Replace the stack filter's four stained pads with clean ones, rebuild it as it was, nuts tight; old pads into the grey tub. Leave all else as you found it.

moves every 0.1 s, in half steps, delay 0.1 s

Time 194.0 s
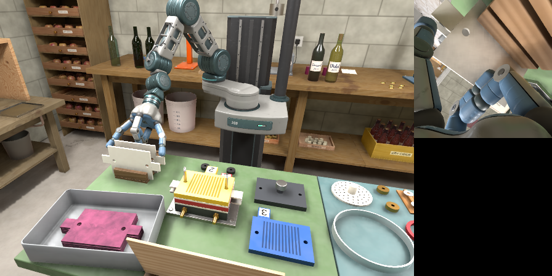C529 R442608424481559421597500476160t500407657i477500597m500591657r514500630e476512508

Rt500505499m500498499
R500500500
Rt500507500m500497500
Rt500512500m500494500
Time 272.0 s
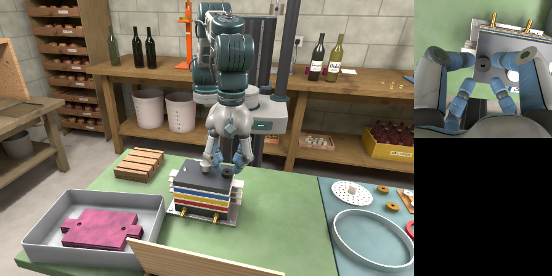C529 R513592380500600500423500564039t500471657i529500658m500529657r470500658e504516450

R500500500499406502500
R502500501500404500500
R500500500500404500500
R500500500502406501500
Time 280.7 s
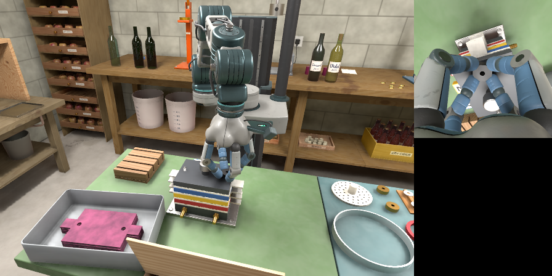C529 R512598380500600500403500477024t500478656i521500656m500521657r478500657e504518450

hold
hold
Ri503500500m500504500r498500500
Rt500498501i504500500r498500500
Ri504500501r497500501
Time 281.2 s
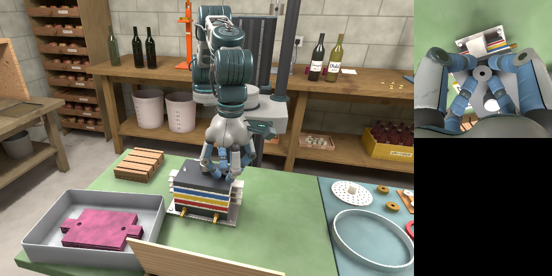C529 R513598379500600500403500478031t500475656i525500656m500525657r474500657e504518450

Rt500498501m500502501
Rt500498501
hold
R500498500m500501500
R500478500
R500454500
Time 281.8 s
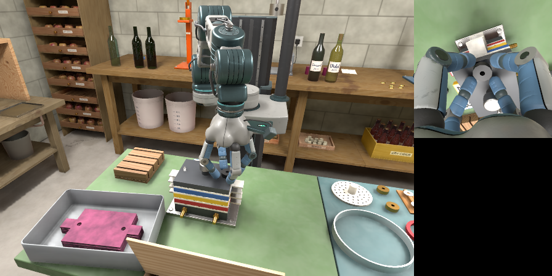C529 R513597379500600500403500478037t500472658i528500657m500528658r472500658e504517450

R498438509500494500500
R495432519500484500500
R485454550500456500500
R474486585500426500500
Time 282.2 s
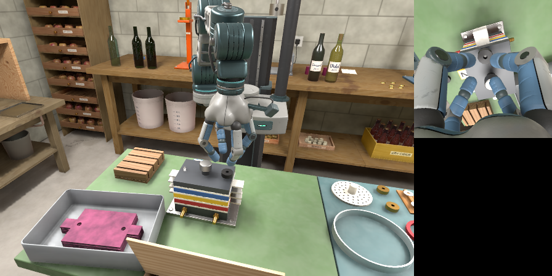C529 R511585385500600499407500462038t500472658i528500657m500528658r472500658e503512456

R467502605500410500500
R468506611502406501500
R469510609503404500500e483472598
R467510608503404500500e486478598
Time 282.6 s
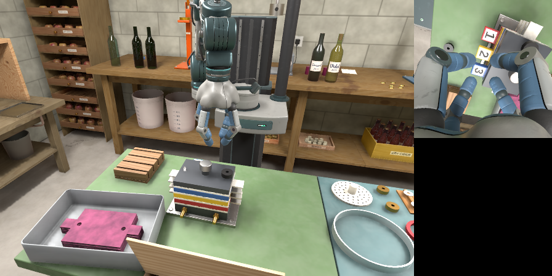C529 R504586408500600499452499412038t500472658i528500657m500528658r472500658e499504478

R469522599500400500500e491482586
R475540586502396501500
R483568558502394501500
R490590531503396500500
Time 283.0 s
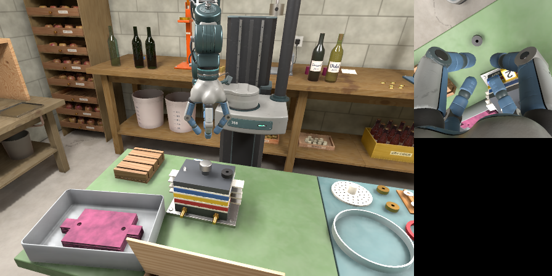C529 R499595426500600499526499403038t500472658i528500657m500528658r472500658e497501493

R497600513503404500500
R500596503500416500500
R500562500499446502500
R500522500
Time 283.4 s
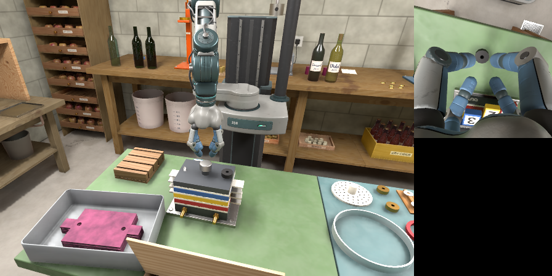C529 R498613428500600500575500434038t500472658i528500657m500528658r472500658e497505485

R500502500500496500500
hold
hold
R501530498e503516490
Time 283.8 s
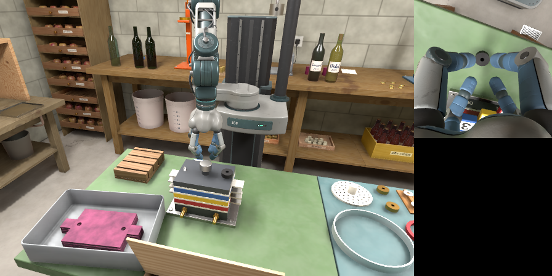C529 R498614428500600500577500436038t500472658i528500657m500528658r472500658e497505485

R501560498
R500562500
R500546500
R500524500
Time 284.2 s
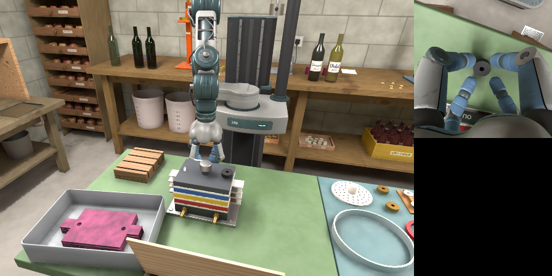C529 R499625427500600501577500436038t500472658i528500657m500528658r472500658e498510479

R500508500
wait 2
Rt500505500i495500500m500495500r505500500
hold
Rt500505500i495500500m500495500r505500500
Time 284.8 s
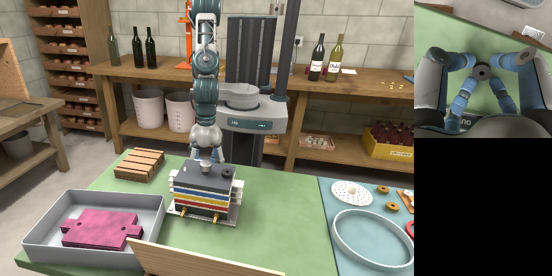C529 R499626427500600500576500436033t500474658i526500657m500527658r474500658e498510478

Rt500505500i495500500m500495500r505500500
Rt500505500i495500500m500495500r505500500
Rt500501499i499500499m500499499r502500499
Rt500505497i492500496m500492496r508500496
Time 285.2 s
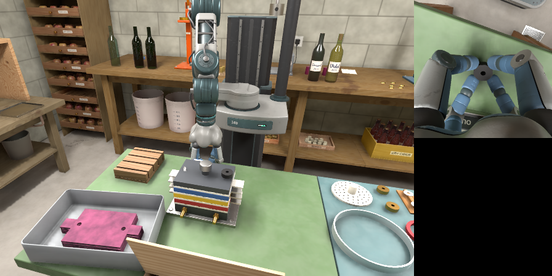C529 R499626427500600500576500436026t500478658i522500658m500523658r477500658e498510478

Rt500509494i486500492m500485492r515500492
Rt500512494i482500491m500481491r519500490
hold
hold
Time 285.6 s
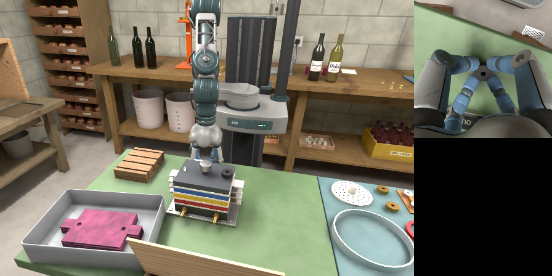C529 R499626427500600500576500436023t500479656i521500657m500521657r479500657e498510478

R500484500
R500464500
R500432500
R500402500
